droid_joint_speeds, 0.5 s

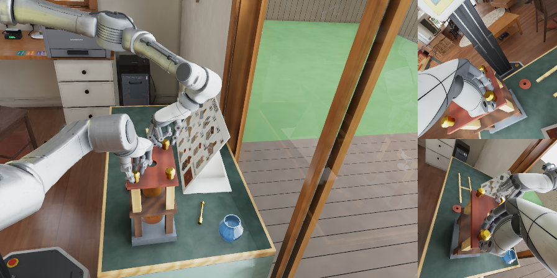R joints 53 72 -75 132 58 -40 18, 510 -179 286, 0 0 -100, 47 88 0, 23, tips 15 29 134, 26 69 135, 7 68 135, -11 47 60. L joints 81 11 -72 55 113 -103 -118, 607 -38 286, 0 0 -100, 100 2 0, 23, tips 15 -30 134, 26 -68 136, 6 -69 136, -11 -47 60. Torso joints 923. Base. Camera 518 -844 866, 23 79 -57, 97 -21 9

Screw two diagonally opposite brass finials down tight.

[0.43, -0.21, -0.05, -0.50, 1.79, -0.45, -2.48, 0.72, -0.001, -0.005, 0.000, 0.000, 0.007, 0.000, 0.000, 0.007, 0.000, 0.000, 0.000, 0.000, -0.19, 0.50, 0.05, 0.72, 0.05, 0.96, 1.46, 0.70, -0.002, 0.008, 0.001, -0.001, -0.014, 0.000, 0.000, -0.010, 0.000, 0.000, 0.003, 0.016, 0.000, 0.000, 0.000, 0.000]
